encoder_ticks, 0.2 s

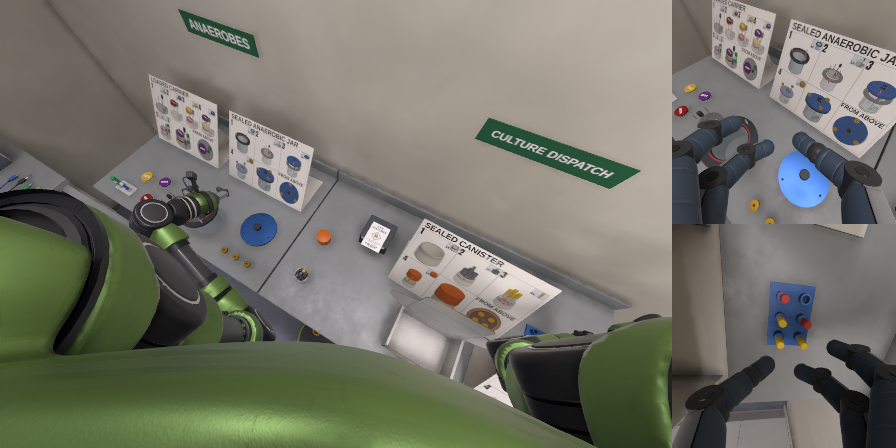R joints 71 19 74 -31 -104 -65, 204 -710 956, 13 -10 -99, 98 -15 14, 34, tips 0 -18 145, 12 49 146, -12 17 147. L joints 53 -7 124 57 -97 51, 455 471 1149, 72 30 -62, 30 -95 -10, 33, tips 0 17 145, 12 -49 146, -12 -16 147. Torso joints 803. Base. Camera 94 10 1789, 44 8 -89, 18 -98 0
2856,2266,2894,1698,867,1306,34,0,-18,145,12,49,146,-12,17,147,2651,1974,3462,2693,946,2632,33,0,17,145,12,-49,146,-12,-16,147,803,0,0,2048

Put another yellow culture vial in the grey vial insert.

2810,2290,2786,1640,903,1269,33,0,-18,145,12,50,147,-12,17,147,2651,1973,3463,2693,946,2632,33,0,17,145,12,-50,147,-12,-16,146,803,0,0,2048
